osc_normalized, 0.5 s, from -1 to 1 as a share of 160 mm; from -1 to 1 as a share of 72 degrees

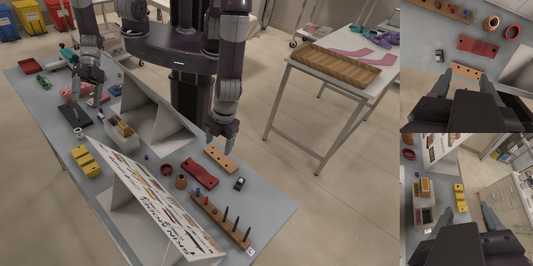R 441 -150 1082, 72 31 -62, 69 -37 62, 66. L 387 333 1025, 0 0 -100, -29 -96 0, 66. Base. Camera 934 456 1611, -68 -24 -69, -38 92 6

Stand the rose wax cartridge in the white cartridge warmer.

[-0.160, -0.350, -0.030, -0.058, 0.312, -0.300, -0.41, 0.000, 0.000, 0.000, 0.000, 0.000, 0.000, -0.40, 0.000, 0.000, 0.000]
